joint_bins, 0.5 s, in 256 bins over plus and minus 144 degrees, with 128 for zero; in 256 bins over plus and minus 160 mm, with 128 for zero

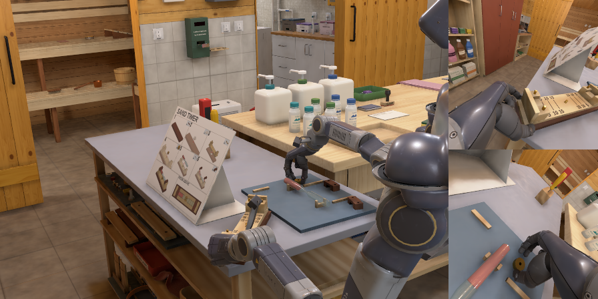R joints 47 65 -25 30 33 -57 -17, 617 -604 828, 0 0 -100, 93 -36 0, 35, tips 15 20 124, 23 70 126, 6 70 125, -10 40 66, -22 39 59. L joints 8 25 -42 84 16 -43 64, 572 -72 827, 16 -75 -64, -98 -20 0, 35, tips 15 -12 124, 15 -79 125, 6 -45 63, -10 -43 56, -22 -42 51. Torso joints 526. Base. Camera -52 979 1494, 49 -82 -31, -86 -50 -5

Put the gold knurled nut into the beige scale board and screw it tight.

128 128 128 128 128 128 128 81 128 131 128 128 128 128 128 128 128 128 128 128 128 128 128 128 128 128 128 128 128 128 52 128 128 128 128 128 128 128 128 128 128 128 128 128 128 128 128 128 128 128
